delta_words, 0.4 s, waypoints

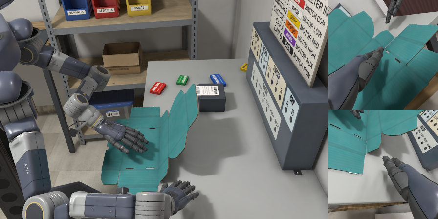R -15 788 518, 2 100 4, 45 -5 89, 30, tips 56 104 74, 27 144 96, 4 153 102, -17 144 98, -39 121 88. L -194 795 785, 18 98 -5, -95 19 26, 23, tips 55 -104 75, 26 -140 101, 5 -143 112, -17 -145 97, -39 -123 85. Base. Camera 1614, -3 61 79, 100 4 0

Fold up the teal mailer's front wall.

R left 88 up 19 away 3 tipaway 2 cw 3 tipright 1 close 1t500500500i500500500m500500500r500500500l499502497 L left 28 up 15 away 32 tipaway 2 cw 14 tipleft 7 open 5t500500500i500497496m500490490r500500500l500500500 B500500500
